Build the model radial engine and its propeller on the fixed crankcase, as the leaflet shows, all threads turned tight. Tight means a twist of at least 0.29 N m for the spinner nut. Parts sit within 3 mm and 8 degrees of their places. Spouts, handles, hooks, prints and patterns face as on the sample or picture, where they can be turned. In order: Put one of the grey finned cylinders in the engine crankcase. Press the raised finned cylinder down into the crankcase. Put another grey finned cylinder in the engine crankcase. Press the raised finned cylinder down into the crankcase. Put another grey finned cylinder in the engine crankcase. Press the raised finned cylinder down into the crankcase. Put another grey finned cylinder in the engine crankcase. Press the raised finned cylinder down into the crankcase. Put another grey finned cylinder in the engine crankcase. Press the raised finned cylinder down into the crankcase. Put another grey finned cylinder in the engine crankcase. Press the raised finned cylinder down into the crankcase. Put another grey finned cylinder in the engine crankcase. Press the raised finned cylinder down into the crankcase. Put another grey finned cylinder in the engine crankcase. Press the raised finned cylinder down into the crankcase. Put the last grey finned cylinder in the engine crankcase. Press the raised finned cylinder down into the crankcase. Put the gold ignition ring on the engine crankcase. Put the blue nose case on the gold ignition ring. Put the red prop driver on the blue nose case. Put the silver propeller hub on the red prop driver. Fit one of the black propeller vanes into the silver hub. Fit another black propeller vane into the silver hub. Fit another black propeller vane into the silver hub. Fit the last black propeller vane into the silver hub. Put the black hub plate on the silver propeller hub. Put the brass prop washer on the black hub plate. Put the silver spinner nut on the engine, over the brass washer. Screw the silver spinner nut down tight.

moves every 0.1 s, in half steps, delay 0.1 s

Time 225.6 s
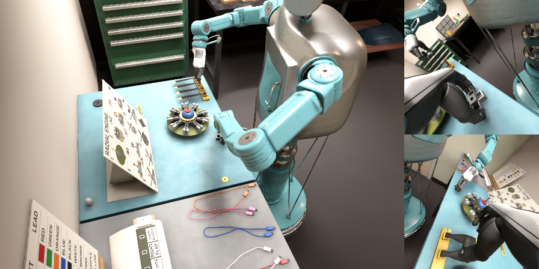C547 R498714545500600500485500401021t517521607i517571607m506544574e552673616 L523738474500600502503502400051t515487624i521421625m504421625e535660386

L500498500
L500482500t501486498i499510499m500505499
L498464500
L489452505
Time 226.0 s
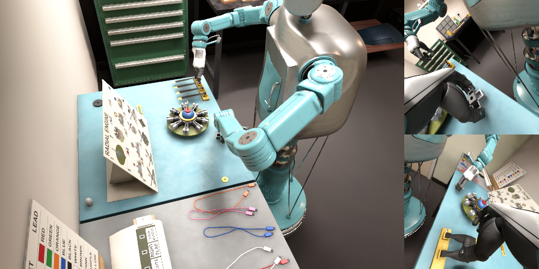C547 R498714545500600500485500401021t517521607i517571607m506544574e552673616 L523736474500600502503502400049t515485624i521422625m504421625e535659386

L477444512498498500500i500510499e483460506
L458434524498492500500e474456518
L438426534500486500500e471458525
L426426541500484500500e469462533
